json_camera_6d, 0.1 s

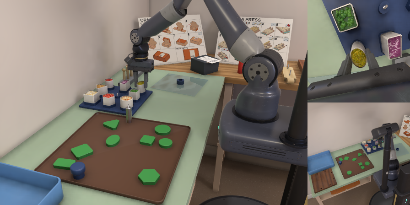R -59 -82 1279, -1 90 43, -95 -14 29, 36. Base. Camera 537, 0 -90 -44
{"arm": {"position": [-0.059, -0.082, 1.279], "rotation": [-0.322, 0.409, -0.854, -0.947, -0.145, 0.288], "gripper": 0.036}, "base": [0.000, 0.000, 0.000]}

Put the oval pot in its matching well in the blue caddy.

{"arm": {"position": [-0.059, -0.078, 1.281], "rotation": [-0.322, 0.409, -0.854, -0.947, -0.145, 0.288], "gripper": 0.023}, "base": [0.000, 0.000, 0.000]}
